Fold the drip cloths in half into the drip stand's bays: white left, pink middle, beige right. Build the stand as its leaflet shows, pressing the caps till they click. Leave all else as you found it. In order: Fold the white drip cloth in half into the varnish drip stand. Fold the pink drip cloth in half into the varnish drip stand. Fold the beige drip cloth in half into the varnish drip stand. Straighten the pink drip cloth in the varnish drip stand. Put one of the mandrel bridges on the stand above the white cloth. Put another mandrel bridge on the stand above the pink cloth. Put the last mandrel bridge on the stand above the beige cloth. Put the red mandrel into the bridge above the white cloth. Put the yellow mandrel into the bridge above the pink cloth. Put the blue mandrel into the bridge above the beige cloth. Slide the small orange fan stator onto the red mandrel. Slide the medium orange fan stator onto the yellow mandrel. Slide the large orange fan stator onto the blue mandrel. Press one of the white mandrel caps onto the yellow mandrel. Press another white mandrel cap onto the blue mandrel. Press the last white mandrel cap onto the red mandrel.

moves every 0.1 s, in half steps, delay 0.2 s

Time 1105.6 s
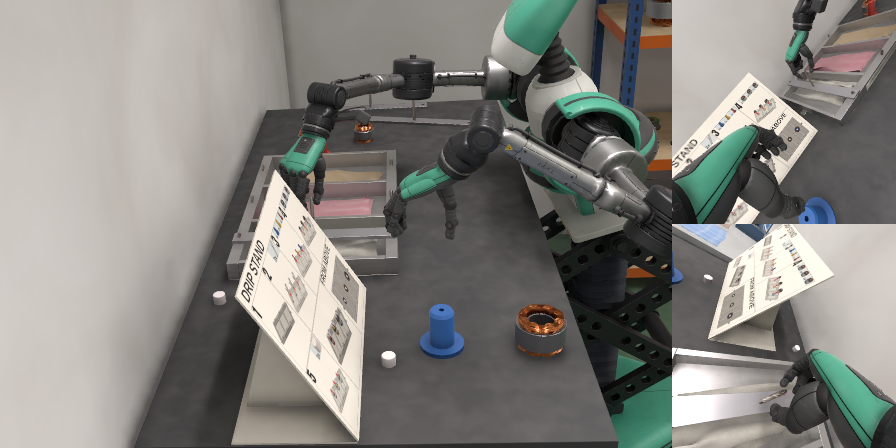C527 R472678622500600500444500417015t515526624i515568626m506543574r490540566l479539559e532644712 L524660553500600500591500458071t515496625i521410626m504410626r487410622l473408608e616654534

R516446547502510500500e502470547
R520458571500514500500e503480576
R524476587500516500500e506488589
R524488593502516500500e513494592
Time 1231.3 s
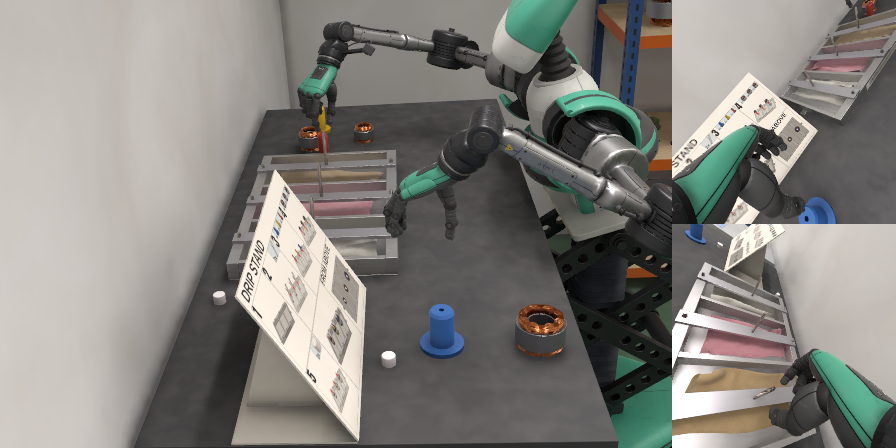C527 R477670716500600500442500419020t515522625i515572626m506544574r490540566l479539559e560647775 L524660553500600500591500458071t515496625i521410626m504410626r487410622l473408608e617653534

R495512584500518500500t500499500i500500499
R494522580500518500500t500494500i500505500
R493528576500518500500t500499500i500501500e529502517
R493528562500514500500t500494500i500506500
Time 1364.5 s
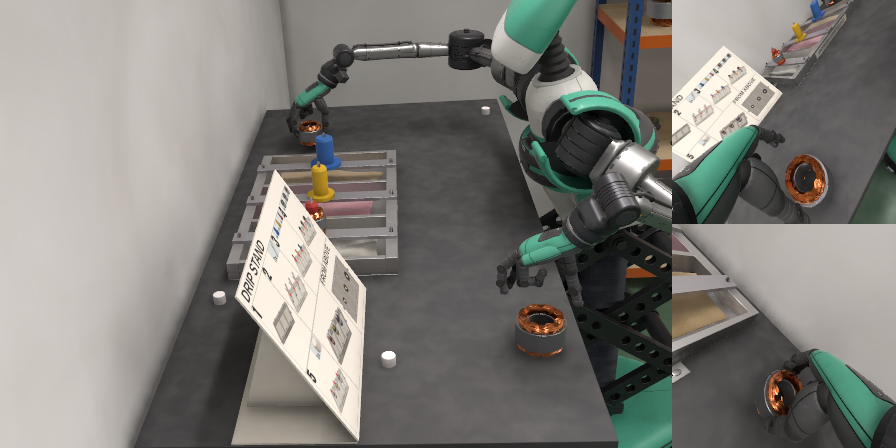C527 R465696771500600501401500484061t516510625i524586626m507586625r490543556l478542551e574650784 L570682533500600500588500453096t515512623i524396625m506394625r490459566l478461560e652675554

R502470493
R502464491
R503460489
R504456484
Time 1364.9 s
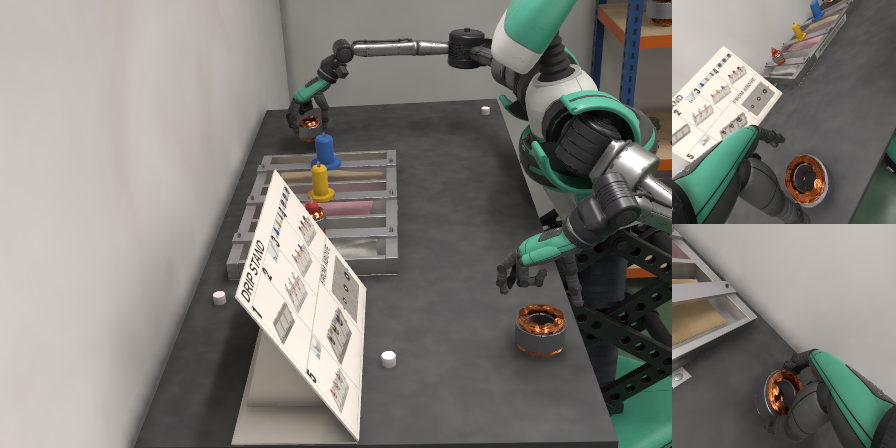C527 R465692770500600501401500485061t516510625i524586626m507586625r490543556l478542551e573649784 L570682533500600500588500453096t515512623i524396625m506394625r490459566l478461560e652675554

R505452478
R505448472500498500500
R506446467500496500500
R504442460500496500500e488480493
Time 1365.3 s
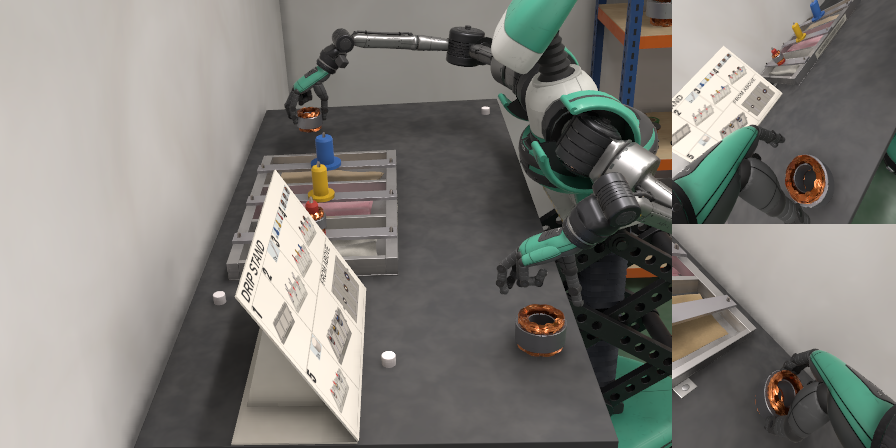C527 R466683766500600501401500484061t516510625i524586626m507586625r490543556l478542551e573648783 L570682533500600500588500453096t515512623i524396625m506394625r490459566l478461560e652675554

R507444453500496500500e488478493
R507446447500496500500
R508454442500496500500
R507456438500494500500
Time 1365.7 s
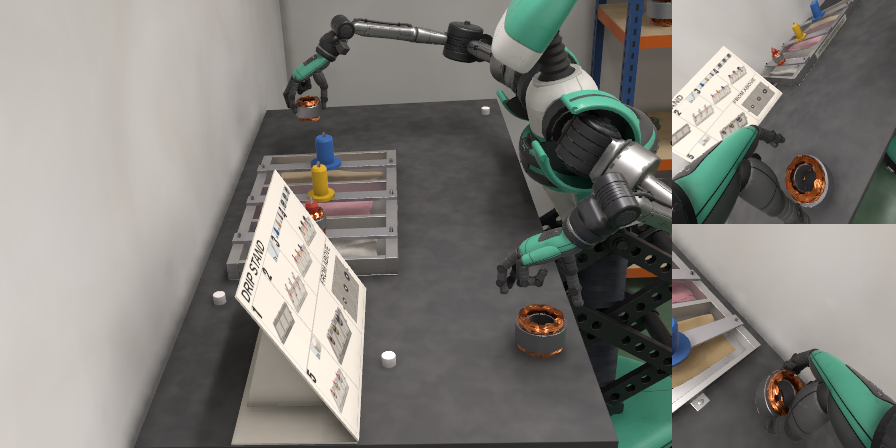C527 R467674758500600501402500482061t516510625i524586626m507586625r490543556l478542551e571645782 L570682533500600500588500453096t515512623i524396625m506394625r490459566l478461560e652675554

R510464435
R510466433500496500500
R511468431500496500500
R511472431500496500500e484484487
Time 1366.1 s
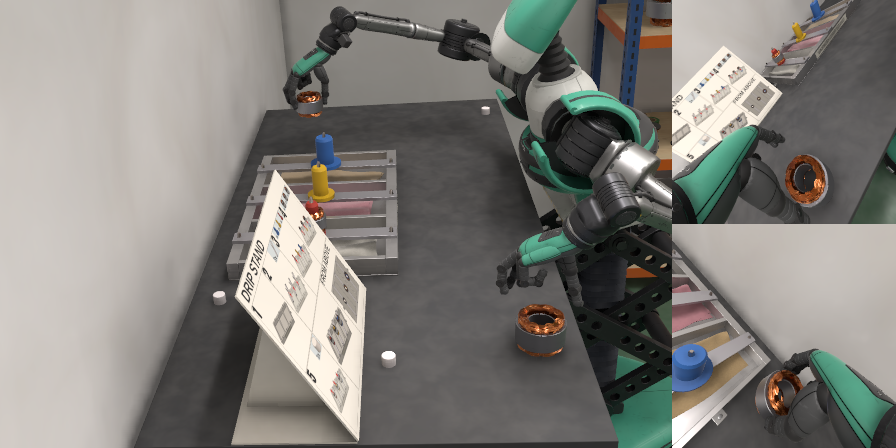C527 R468666745500600501402500478061t516510625i524586626m507586625r490543556l478542551e568642780 L570682533500600500588500453096t515512623i524396625m506394625r490459566l478461560e652675554

R509478432500496500500e484482486
R509482430500496500500
R509486430500496500500
R511492429500496500500
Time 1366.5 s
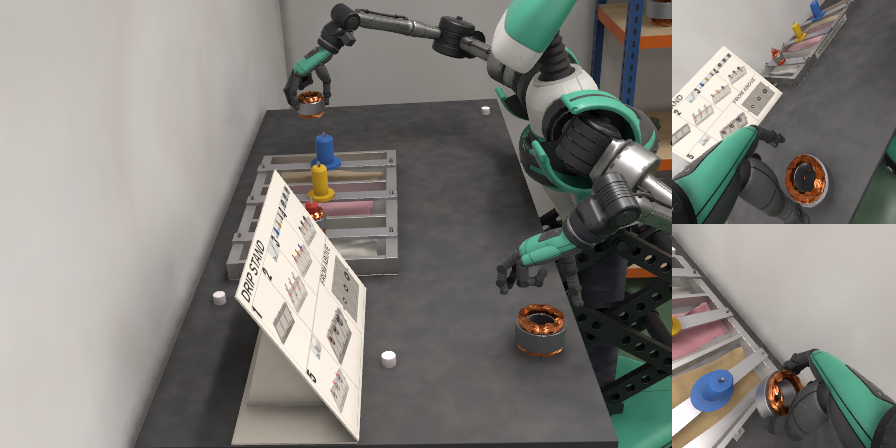C527 R470662728500600501403500475061t516510625i524586626m507586625r490543556l478542551e563639776 L569682533500600500588500453096t515512623i524396625m506394625r490459566l478461560e652674554

R509492430500496502500
R509492430500496502500
R508492428e475486475
R508492428499496502500e478488477
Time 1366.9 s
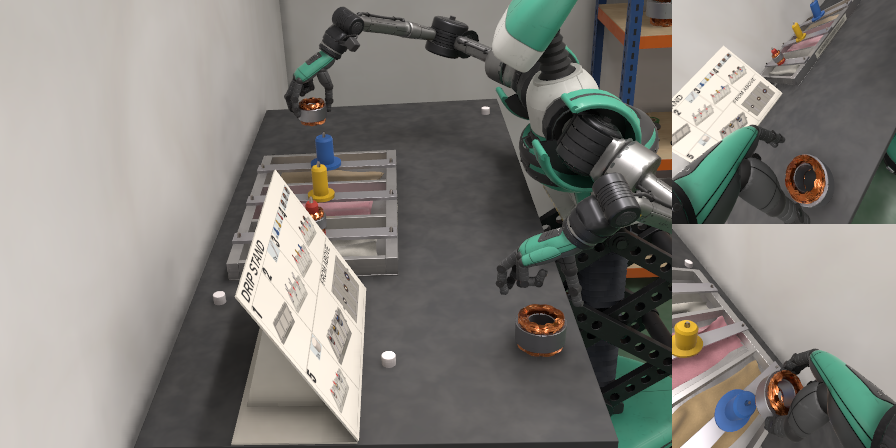C527 R472662715500600502404500473061t516510625i524586626m507586625r490543556l478542551e559638773 L569682533500600500588500453096t515512623i524396625m506394625r490459566l478461560e652674554

R508494428e475490473
R507492430500496500500e474488470
R507492430500496500500e473486466
R507492430500496502500e475490467
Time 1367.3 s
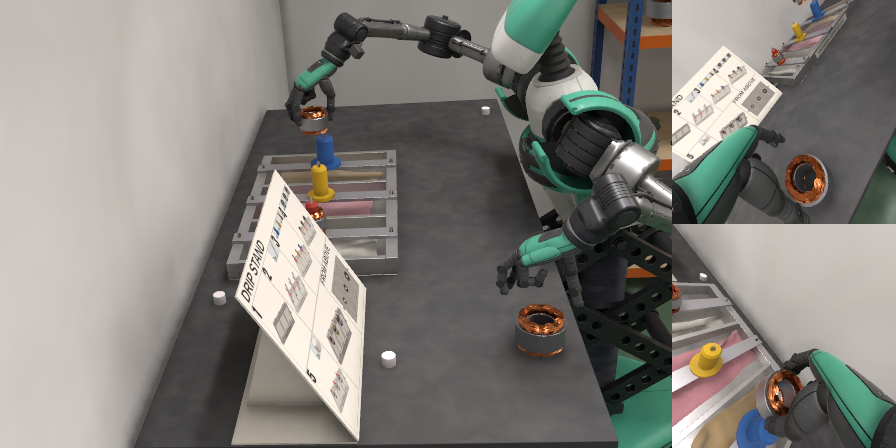C527 R473662697499600501405499470061t516510625i524586626m507586625r490543556l478542551e552636766 L570682533500600500588500453096t515512623i524396625m506394625r490459566l478461560e652675554

R507494432e475492465
R506496434500498500500e477490465
R505498439e479492466
R505498445e481490466
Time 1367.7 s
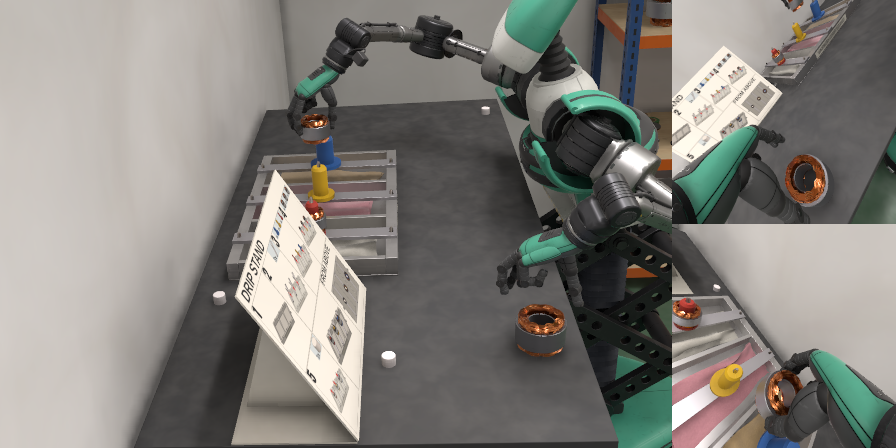C527 R474662683498600502405499468061t516510625i524586626m507586625r490543556l478542551e547633758 L570682533500600500588500453096t515512623i524396625m506394625r490459566l478461560e652675554

R505498453
R504500460
R503502464
R502502468
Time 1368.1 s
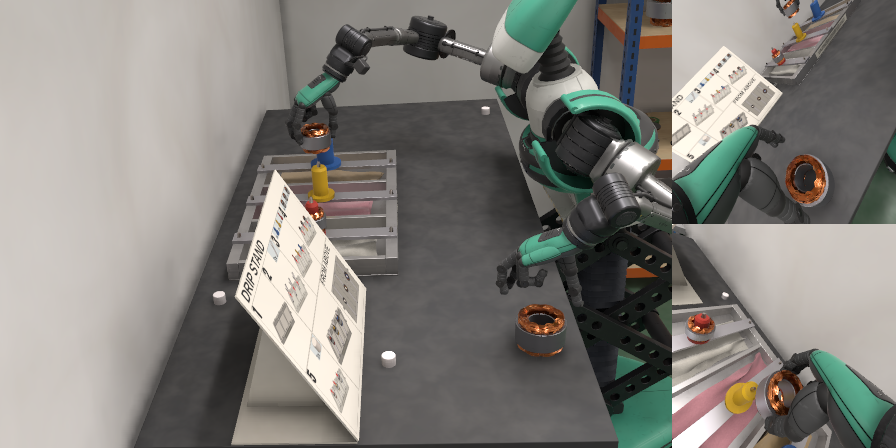C527 R475663673498600502405499468061t516510625i524586626m507586625r490543556l478542551e544632753 L570682533500600500588500453096t515512623i524396625m506394625r490459566l478461560e652675554

R502500477
R502496483
R503494489
R502494493
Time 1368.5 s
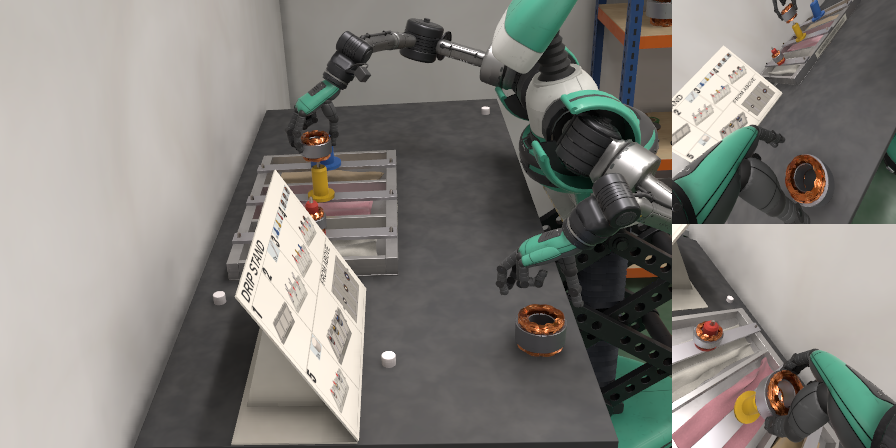C527 R475665667499600502405499468061t516510625i524586626m507586625r490543556l478542551e541632748 L569682533500600500588500453096t515512623i524396625m506394625r490459566l478461560e652675554

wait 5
R502494501
hold
hold
hold
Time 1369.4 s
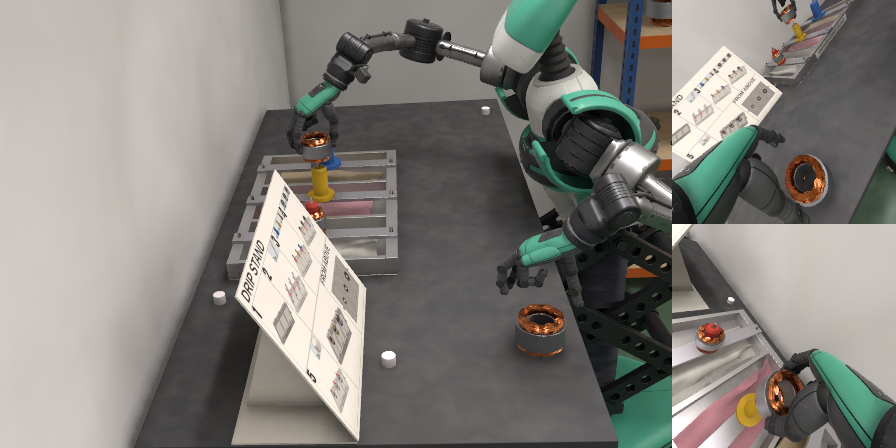C527 R475665666498600502405499468061t516510625i524586626m507586625r490543556l478542551e541632747 L570682533500600500588500453096t515512623i524396625m506394625r490459566l478461560e652675554

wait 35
Rt500541490
hold
hold
hold
hold
hold
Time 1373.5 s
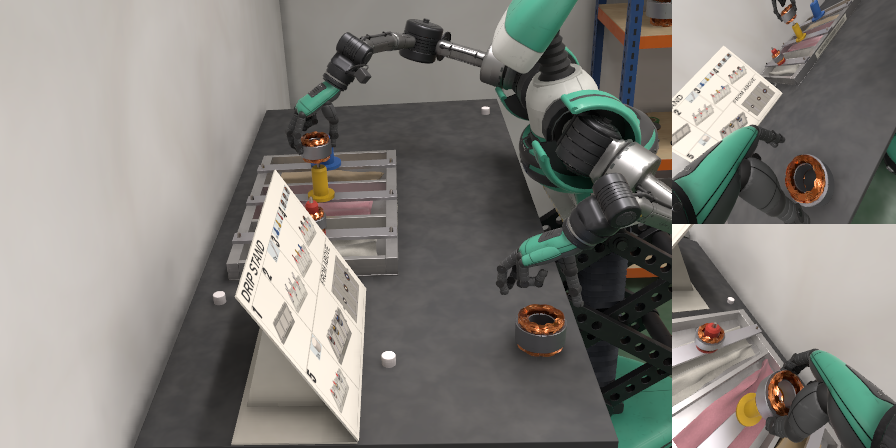C527 R475665666498600502405499468061t514510625i524586626m507586625r490543556l478542551e541632747 L570682533500600500588500453096t515512623i524396625m506394625r490459566l478461560e652675554

Rt503541490
hold
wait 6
R504494501502500501500
R507496502
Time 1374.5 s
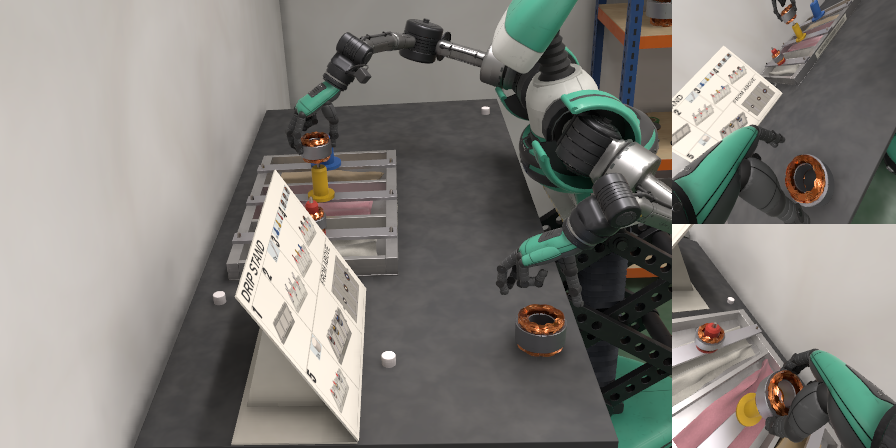C527 R475665666498600502405499468061t515510625i524586626m507586625r490543556l478542551e541632747 L570682533500600500588500453096t515512623i524396625m506394625r490459566l478461560e652675554

R507498502502500501500
R505498503502500501500
hold
R502494501
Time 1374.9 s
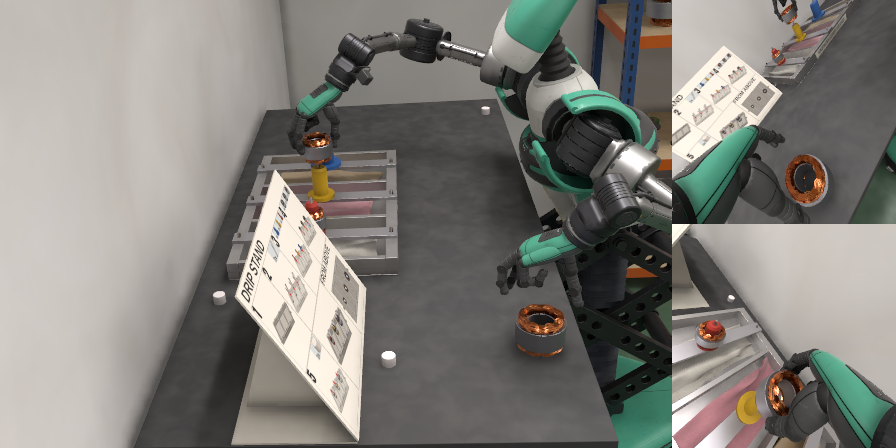C527 R476666666498600504405499468061t515510625i524586626m507586625r490543556l478542551e541632748 L570682533500600500588500453096t515512623i524396625m506394625r490459566l478461560e652675554

R502496501
R502500501
R502504500
R502504500
R502504500
